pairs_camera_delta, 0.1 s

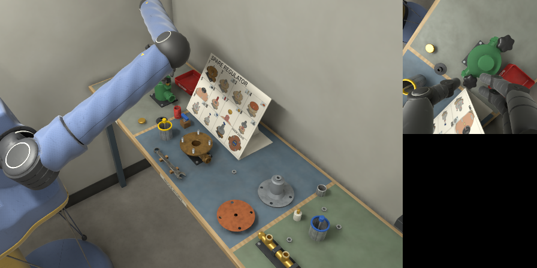R -165 -272 1858, 2 73 68, 30 -66 69, 39, tips 0 -32 177, 15 30 178, -15 30 178. Base. Camera 1233, -2 -73 -68

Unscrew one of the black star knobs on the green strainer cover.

position x=-1 y=+4 z=+4 rotation rx=+0.4 ry=+13.1 rz=+12.3 grip=+1 thumb thumb_x=+0 thumb_y=+0 thumb_z=-1 index index_x=+0 index_y=+0 index_z=+0 middle middle_x=+0 middle_y=+0 middle_z=+0 | base forward=+0 left=+0 turn_left=+0.0
